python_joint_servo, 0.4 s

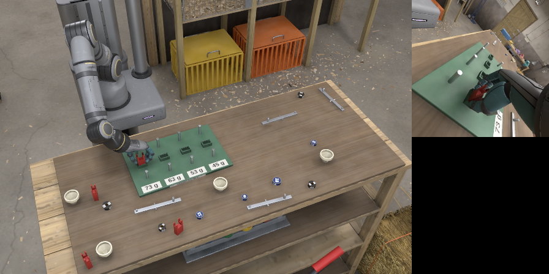R joints 34 26 23 107 31 60 -119, 434 14 52, 0 1 -100, 3 100 1, 24, tips 12 21 104, 20 58 105, 6 59 105. Torso joints 532. Base. Camera 1422 -141 1160, -65 26 -72, 38 93 -1
arm.servo_j([0.594, 0.455, 0.408, 1.865, 0.549, 1.054, -2.080])
arm.gripper.move(0.024)
arm.move_thumb(0.012, 0.021, 0.104)
arm.move_index(0.020, 0.058, 0.105)
arm.move_middle(0.006, 0.059, 0.105)
torso.move(0.532)
base.move(0.000, 0.000, 0.000)

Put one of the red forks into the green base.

arm.servo_j([0.597, 0.417, 0.412, 1.855, 0.551, 1.095, -2.056])
arm.gripper.move(0.036)
arm.move_thumb(0.012, 0.015, 0.104)
arm.move_index(0.020, 0.063, 0.105)
arm.move_middle(0.006, 0.065, 0.105)
